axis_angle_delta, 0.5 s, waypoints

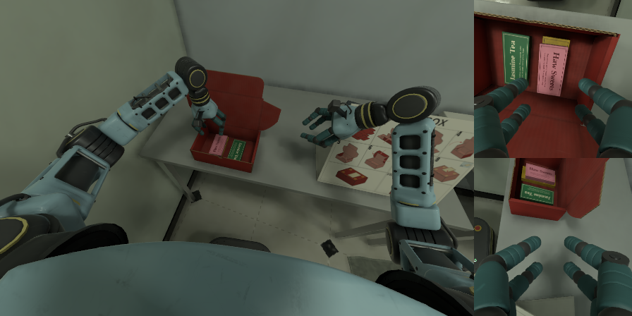R 486 -169 995, 29 58 -76, 95 -8 30, 26, tips 19 -21 131, 19 21 131, -19 21 131, -19 -21 131. L 525 165 912, 3 -11 -99, -2 99 -11, 59, tips 19 38 131, 19 -38 131, -19 -37 131, -19 37 131. Base. Head 8 58. Camera 122 9 1371, 52 8 -85, 14 -99 0

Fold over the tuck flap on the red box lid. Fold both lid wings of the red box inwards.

right position: 8.4 7.2 0.2; rotation: 0.31 0.84 -0.45 18.3; gripper: 2.7; thumb: 0.0 0.0 0.0; index: 0.0 0.0 0.0; middle: 0.0 0.0 -0.1; ring: 0.0 0.0 -0.1
left position: 1.1 4.2 4.1; rotation: -0.53 0.42 0.73 24.2; gripper: 5.1; thumb: 0.0 -0.5 0.0; index: 0.0 0.4 0.0; middle: 0.0 0.4 0.0; ring: 0.0 -0.4 0.0
